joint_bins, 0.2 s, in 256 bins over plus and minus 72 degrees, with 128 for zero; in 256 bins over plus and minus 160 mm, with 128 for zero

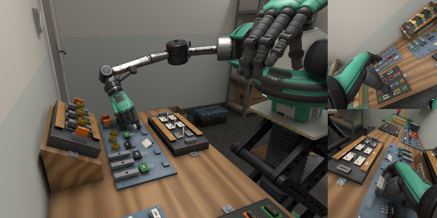R joints 94 36 -99 48 136 -90 -75, 547 -228 24, -35 1 -94, 1 100 0, 31, tips 15 15 124, 15 79 125, 6 43 75, -10 40 66, -21 39 59. L joints 128 71 -79 121 90 -95 50, 432 242 319, 0 0 -100, -100 0 0, 96, tips 15 12 123, 21 -106 124, 4 -106 125, -13 -107 122, -28 -104 102. Torso joints 222. Base. Camera 736 500 387, -36 -85 -38, -92 39 0

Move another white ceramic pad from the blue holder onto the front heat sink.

128 128 128 128 128 128 128 64 128 131 128 128 125 128 128 128 128 128 128 128 128 128 128 128 128 128 128 128 128 128 255 128 128 128 128 128 128 128 128 128 128 128 128 128 128 128 128 128 128 128
